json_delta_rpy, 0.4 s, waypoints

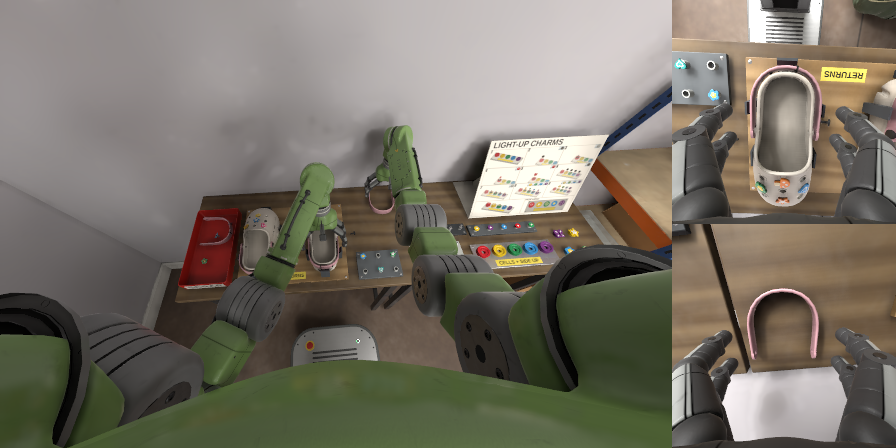R 647 -244 59, 1 0 -100, 8 100 0, 116, tips 19 -66 147, 18 66 146, -18 66 147, -18 -66 147. L 419 8 115, -17 0 -98, -1 100 0, 116, tips 18 66 147, 18 -66 147, -18 -66 147, -18 65 147. Base. Head -5 60. Camera 101 -7 776, 50 -4 -87, -9 -100 0

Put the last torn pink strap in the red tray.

{"right": {"position": {"x": -0.4, "y": -0.7, "z": -22.9}, "rotation": {"roll": 0.1, "pitch": 0.1, "yaw": 0.5}, "thumb": {"thumb_x": 0.0, "thumb_y": 0.0, "thumb_z": -0.2}, "index": {"index_x": 0.0, "index_y": 0.1, "index_z": -0.1}, "middle": {"middle_x": 0.0, "middle_y": 0.2, "middle_z": 0.2}, "ring": {"ring_x": 0.0, "ring_y": -0.2, "ring_z": 0.2}}, "left": {"position": {"x": 1.3, "y": 1.1, "z": -20.0}, "rotation": {"roll": 0.1, "pitch": 0.1, "yaw": -0.7}, "thumb": {"thumb_x": 0.2, "thumb_y": 0.0, "thumb_z": -0.2}, "index": {"index_x": 0.0, "index_y": -0.3, "index_z": 0.0}, "middle": {"middle_x": 0.0, "middle_y": -0.7, "middle_z": -0.3}, "ring": {"ring_x": 0.0, "ring_y": 0.3, "ring_z": -0.1}}, "base": {"forward": -0.1, "left": -0.1, "turn_left": 0.0}, "head": {"pan": 0.2, "tilt": 0.0}}
